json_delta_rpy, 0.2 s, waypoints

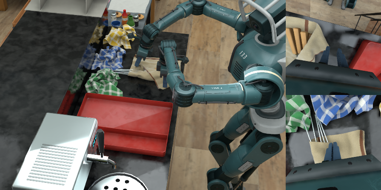R 603 -130 38, 31 0 -95, 0 -100 0, 2. L 445 21 59, 1 0 -100, 1 100 0, 24. Base. Camera 341 1548 1359, 10 -73 -67, -99 -15 1

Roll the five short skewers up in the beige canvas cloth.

{"right": {"position": {"x": 0.9, "y": -0.5, "z": -0.8}, "rotation": {"roll": 0.0, "pitch": -0.2, "yaw": -0.1}, "grip": 0.03}, "left": {"position": {"x": -1.4, "y": 0.1, "z": 8.0}, "rotation": {"roll": 0.2, "pitch": 0.3, "yaw": 0.5}, "grip": 0.25}, "base": {"forward": 0.5, "left": -0.2, "turn_left": 0.0}}
